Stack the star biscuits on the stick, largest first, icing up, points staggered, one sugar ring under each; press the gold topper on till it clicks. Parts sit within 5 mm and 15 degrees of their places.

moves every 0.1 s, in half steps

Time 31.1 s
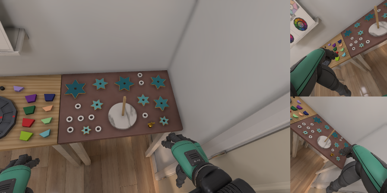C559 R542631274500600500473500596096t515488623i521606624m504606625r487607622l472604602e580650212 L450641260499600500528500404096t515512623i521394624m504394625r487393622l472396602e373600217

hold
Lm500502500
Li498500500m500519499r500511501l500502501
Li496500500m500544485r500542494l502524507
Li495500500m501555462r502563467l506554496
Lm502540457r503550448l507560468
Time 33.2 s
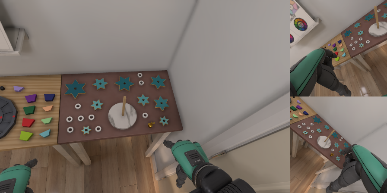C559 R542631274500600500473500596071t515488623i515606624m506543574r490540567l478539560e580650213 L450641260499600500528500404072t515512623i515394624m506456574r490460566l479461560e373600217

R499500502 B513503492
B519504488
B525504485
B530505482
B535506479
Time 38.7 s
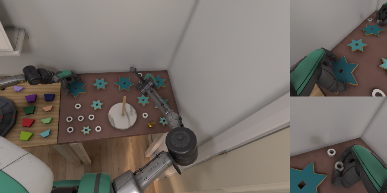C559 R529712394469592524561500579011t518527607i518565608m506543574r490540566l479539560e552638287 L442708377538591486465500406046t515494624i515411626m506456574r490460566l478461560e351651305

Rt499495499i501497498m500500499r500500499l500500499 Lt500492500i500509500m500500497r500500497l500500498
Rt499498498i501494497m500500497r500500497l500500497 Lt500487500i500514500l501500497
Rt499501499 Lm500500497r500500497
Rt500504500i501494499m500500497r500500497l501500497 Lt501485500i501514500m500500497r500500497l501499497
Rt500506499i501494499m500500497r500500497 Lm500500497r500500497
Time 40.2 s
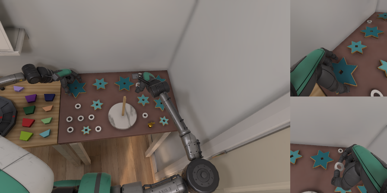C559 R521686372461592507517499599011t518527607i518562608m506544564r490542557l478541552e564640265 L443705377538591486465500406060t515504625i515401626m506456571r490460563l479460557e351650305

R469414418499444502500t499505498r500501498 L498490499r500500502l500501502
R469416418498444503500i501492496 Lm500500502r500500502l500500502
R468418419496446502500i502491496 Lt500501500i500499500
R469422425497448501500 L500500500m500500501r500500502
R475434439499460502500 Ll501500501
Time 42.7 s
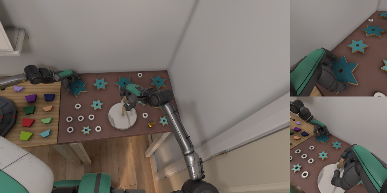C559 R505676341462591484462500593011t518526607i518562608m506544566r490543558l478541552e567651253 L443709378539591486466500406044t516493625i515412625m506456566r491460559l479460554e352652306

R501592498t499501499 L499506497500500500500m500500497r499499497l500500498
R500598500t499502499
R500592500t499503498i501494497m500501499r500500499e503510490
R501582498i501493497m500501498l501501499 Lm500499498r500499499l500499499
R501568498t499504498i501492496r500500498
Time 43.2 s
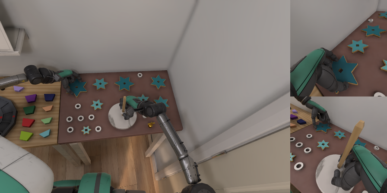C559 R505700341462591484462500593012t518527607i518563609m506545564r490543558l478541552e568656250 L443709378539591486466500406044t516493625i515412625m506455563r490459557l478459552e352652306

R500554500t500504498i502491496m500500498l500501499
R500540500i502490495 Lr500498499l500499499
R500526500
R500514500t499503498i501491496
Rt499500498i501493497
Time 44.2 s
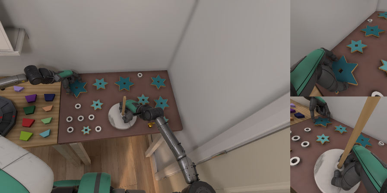C559 R505708341462591484462500593012t518526606i518563608m506545564r490542557l478541552e568656251 L444708377539591486466500406045t516494625i515412625m506455562r490457556l478458551e352652306

R498494499t500499500i500502500 L533464447
R498492499t500498500i500502500l500500499 L551476414500498500500
R500490500t500497500i500502500 L567476403
R504486500t499495500i499506500m500500502r500499501l500499501 L573460413
R519480506t499497500m500499506r500499504 L578434441e540458514
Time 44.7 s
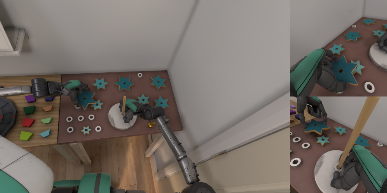C559 R506705341462591484462500593020t517522607i517569609m506544564r490542557l478541551e568656250 L460698356539591486467500406045t515494625i515413625m506455562r490457556l478458551e352645306

R538474517t499500500i499504499m500500506l501498505 L577412470e556450516
R563470531m500500506r500499507l501499504 L576398493
R581466544m500500505l501498504 L570394506
R584464550m500499504r500499504l501499503 L567392511
R578464549 L569392512
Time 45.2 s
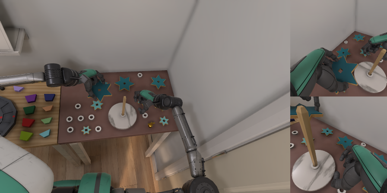C559 R524697352462591484462500593020t517522607i517571608m506543573r490540565l479539557e567652254 L479670356539591486467500406045t515494625i515413625m506455562r490457556l478458551e369633309

R559470538m500500502r500500501l500500502 L573402505
R541478526 L575416497
R521490512 L571446485500498500500
Rl500500501 L558476480
R500500500 L533494487
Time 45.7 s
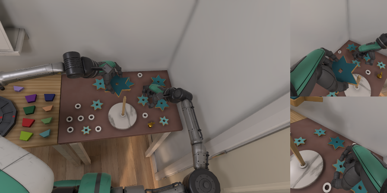C559 R532693356462591484462500593020t517523607i517571608m506544575r490540566l479539559e566646259 L497655353538591486467499405045t515494625i515413625m506455562r490457556l478458551e389625308

L509498496
hold
hold
hold
L501500498
R498502499502490497500t499496500i499504500 L509500489
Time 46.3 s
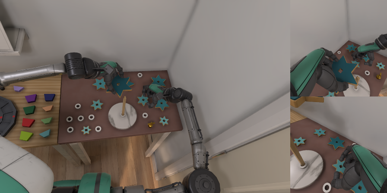C559 R532693356462591484462500593020t517523607i517571608m506544575r490540566l479539560e566646259 L498655353539591487468500405045t515494625i515413625m506455562r490457556l478458551e390625308

R498506496505474491500 L521500468
R498510492507458488500 L530502455
R499512490510448487500i500501500 L531504453
R499512490511448488500e492490530 L525504464502502501500
R498510492511454488500 L515504478
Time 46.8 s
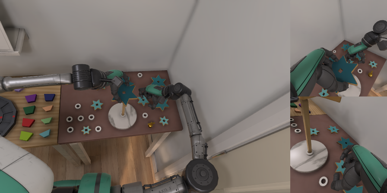C559 R532696354478596480431499572025t516519607i516575608m506544575r490540566l479539560e564642266 L504656344539591487467500406045t515494625i515413625m506455562r490457556l478458551e393623307

R498508492508464491500 L507508488
R499504495506476494500 L501510494
R499502497504486498500 L499516497
L500524500
L500540500
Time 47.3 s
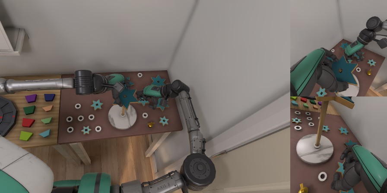C559 R532697353487597482418500557025t516519607i516575608m506544575r490540566l479539560e563641269 L505660342538591487467500406045t515494625i515413625m506455562r490457556l478458551e394624307

R500500500500500500500 L500556500
L500574500
L500592500e495556518
L499600502e494584522
L499602502499498497500e498596520
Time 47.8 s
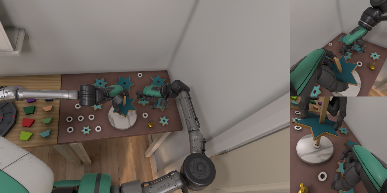C559 R532697353487597482418500557025t516519607i516575608m506544575r490540566l479539560e563641269 L505679342538591487466500406045t515494625i515413625m506455562r490457556l478458551e393637311

L499592502e496588511
L499578502e500576504
L500560500e502552501
L500542500e503528499
L500526500t501485499i501513500e500514500
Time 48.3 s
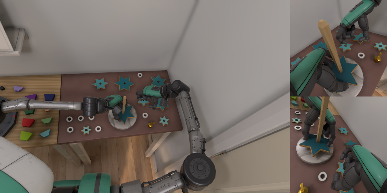C559 R532697353487597482418500557025t516519607i516575608m506544575r490540566l479539560e563641269 L505701342539591486467500406045t515494625i515413625m506455562r490457556l478458551e392654313

hold
hold
hold
hold
R501512489501492498500 Lt500493500i500507500
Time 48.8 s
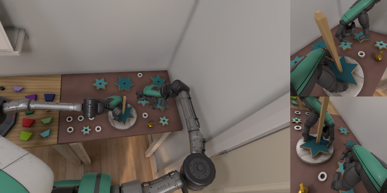C559 R532697353487598482417500556025t516519607i516575608m506544575r490540566l479539560e563641269 L505702342539591486467500406045t515494624i515413625m506455562r490457556l478458551e392654313

R503526479505486496500 Lt501500500i500499500
R504538468507478495500 L500496500t500501500
R506544465506474497500 L500494500t500501500i500498500
R507540467504478498500 L500490500t500501500i500498500
R505530475504486498500 L497486501t500502500i500497500
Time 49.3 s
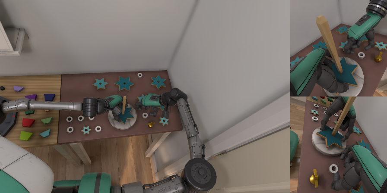C559 R534708346494599485408500540025t516519607i516575608m506544575r490540566l479539560e564645266 L505701342539591487467500406049t515497624i515410625m506455562r490457556l478458551e392654313

R501516487 L478478506t500505500i500495500m500501504r500500503l500501503
R500504496 L453474514t500504500m500501506r500501504
L423476525t500502500m500500507r500502507l501502506
L408482532501500503500m500500506l500501503
L419488529m500500505r500500503l500500503
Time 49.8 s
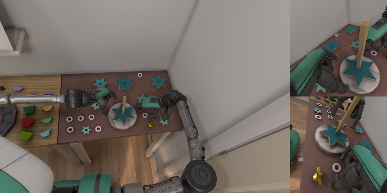C559 R534709345494599486408500539025t516519607i516575608m506544575r490540566l479539560e565646264 L491696347539591487467501406055t515501624i515406625m506456570r490459563l478460556e379651313

L442492520m500501504r500500502l500500502
L472496509500502500500r500500502
Lm500500501
Lr500500502l501500501
hold
L498500499
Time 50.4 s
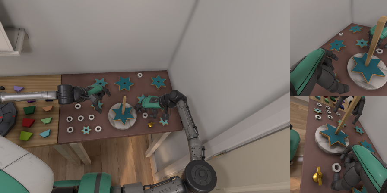C559 R534709345494599485408500539025t516519607i516575608m506544575r490540566l479539560e565646264 L483695350538591487466501406054t515501624i515406625m506457574r490459566l479460559e372651312

Lt500501500i500498500
Lt500505500i500495500
Lt500509499i500491499l500501500
Lt500510499i500491499
Ll500501501
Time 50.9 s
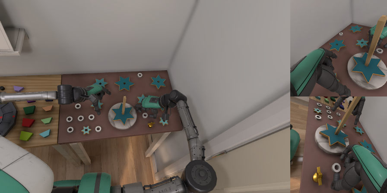C559 R534709345494599486408500539025t516519607i516575608m506544575r490540566l479539560e565646264 L483695350538591487466500406068t515509624i515396624m506457574r490459566l479461559e372651312

hold
hold
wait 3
R499514497t500501500i500499500 L500502493t500495501i500501500
R498526496501500503500t501507500i501493500 L497506485499500502500t500489501i500507501
R499522497t502512500i502488500 L498508480t500486501i500511501
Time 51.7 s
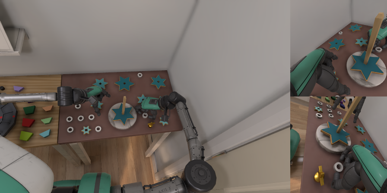C559 R534712344494599486408500539023t516521607i517573608m506544575r490540566l479539560e565646265 L483695348538591486466500406063t515507624i515401626m506456574r490459566l479461560e371651312

R500508500i501488500 L498508480500498500500t500487497i500509500
Ri501495500 L496510475t500488490i500506498
Rt500497500i500499499 L496512468t501487483i500507490
Rt499497499i500497498m500500498r500500499l500501499 L496514463i501511483
Rt500500498i501494497m500500497r500500497l501500497 L495516460501498503500i501510484
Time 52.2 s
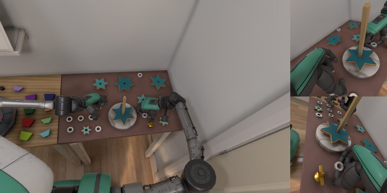C559 R534713344493599486408499539013t517526606i518564607m506544573r490540565l479539559e565646265 L482699340538592487468500405031t516485608i516420613m506456574r490459566l479461560e369652312

Rt500503498i501494497m500500497l501500497 L495518460t500497497i500503492
Rt500505499i501493498m500500497r500500497l501501497 L495518460i500503498
Rt500506499m500500497r500500497l501500497 L495518460t500497499i500501499r500500499l500500499
Ri501492497m500500497l500500498 L495518460500498500500t500499500
Rt500505498m500500497r499500497l500500498 L495518465i500501500
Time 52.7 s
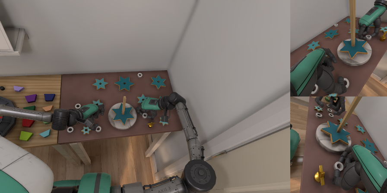C559 R534713344493599486408499539010t518528607i518563608m506544568r491540560l479539554e565646265 L480704329538592488469500405026t516481606i516424607m506456574r490459566l479461559e368654311

Rm500500497l500500498 L497518468i500501500
Rm500500497r500501497l500501498 L498516476r500500501l500500501
L498514483
Rm500500497l500501499 L498514487
Rm500501498r499501499l500501499 L499514490
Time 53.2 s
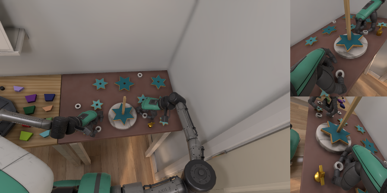C559 R534713344493599486408499539010t518528607i518563608m506544565r490541557l479540552e565646265 L480708324537592488469500405026t516481606i516425607m506456574r490459566l478461560e368657311

L500508493
hold
Rt498504497m500501499r500501499l500501499
hold
R500498500 L500502500t500498500i500503500
